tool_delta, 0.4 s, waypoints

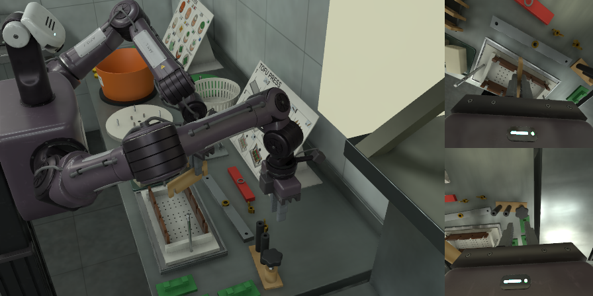R 116 777 829, 0 100 0, 35 1 -94, 24. L -91 848 1084, 0 100 0, 71 0 -70, 7. Base. Camera 1008, -1 58 81, 100 2 0

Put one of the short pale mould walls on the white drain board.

R500500500 L408596531499500551493 B500500500
